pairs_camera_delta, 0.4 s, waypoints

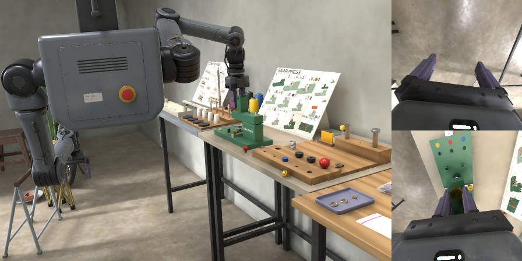R 184 -115 1558, 7 96 26, 91 -17 38, 29. L -538 213 1627, 7 96 26, -98 12 -16, 94. Base. Camera 1268, -7 -96 -26

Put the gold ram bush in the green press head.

R: position x=+1 y=+10 z=+3 grip=-28 | L: position x=+0 y=+0 z=+0 | base forward=+0 left=+0 turn_left=+0.0
